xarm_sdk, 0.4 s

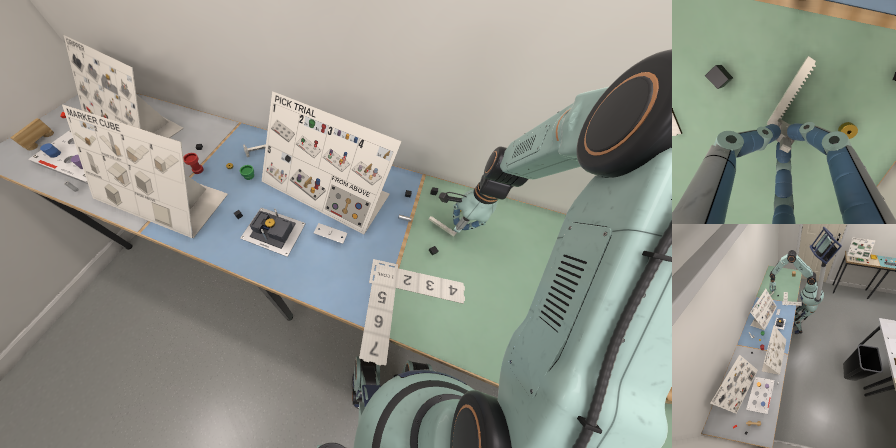R 467 -122 49, 0 0 -100, 80 -61 0, 10, tips 0 -13 146, 12 6 146, -12 6 146. Base. Head 5 59. Camera 41 216 706, 52 5 -86, 10 -100 0
arm.set_servo_cartesian([467.1, -121.7, 49.3, 179.8, 0.0, 52.7])
arm.set_gripper_position(61)
arm.move_thumb(0.0, -13.1, 146.1)
arm.move_index(11.5, 6.4, 146.3)
arm.move_middle(-11.5, 6.2, 146.2)
base.move(0.0, 0.0, 0.0)
head.move(5.5, 58.8)

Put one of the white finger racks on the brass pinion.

arm.set_servo_cartesian([465.1, -71.9, 131.7, 167.2, -6.2, 55.6])
arm.set_gripper_position(0)
arm.move_thumb(0.0, -8.6, 144.2)
arm.move_index(4.2, 2.8, 142.7)
arm.move_middle(-4.4, 2.6, 142.6)
base.move(-0.1, -0.1, 0.0)
